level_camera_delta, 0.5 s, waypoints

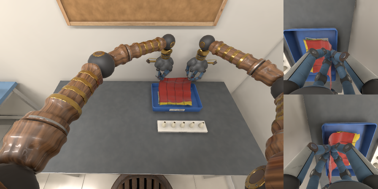R 372 660 663, 0 100 0, -73 1 -68, 2, tips 0 -11 177, 11 1 176, 1 10 176, -11 -3 177. L 150 660 674, 0 100 0, -69 0 73, 0, tips 0 10 182, 11 1 176, 1 -7 182, -11 2 176. Base. Head 0 52. Camera 1639, 0 79 61, 100 0 0

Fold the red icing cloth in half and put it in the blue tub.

R499511483504499500498t500515490i477500484m499476484r525502483 L500511481505500500500t500473483i477499485m498539475r523498484 B500500500
